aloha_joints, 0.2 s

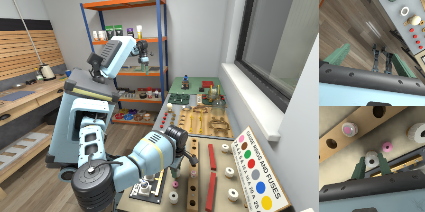R joints 97 94 -71 119 -90 86 -103, 368 -484 885, 0 0 -100, -79 -62 0, 32. L joints 160 47 -102 93 -61 107 -133, 479 282 1157, 0 0 -100, 0 -100 0, 110. Torso joints 375. Base. Camera 164 -874 1461, 30 83 -47, 93 -37 -6
[2.798, 0.823, -1.786, 1.621, -1.069, 1.860, -2.321, 1.00, 1.699, 1.642, -1.247, 2.075, -1.578, 1.510, -1.798, 0.29, 0.375, 0.000, 0.000, 0.000]

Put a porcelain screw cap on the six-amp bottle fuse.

[2.799, 0.824, -1.786, 1.621, -1.069, 1.860, -2.321, 1.00, 1.711, 1.643, -1.224, 2.079, -1.562, 1.540, -1.799, 0.00, 0.375, 0.000, 0.000, 0.000]
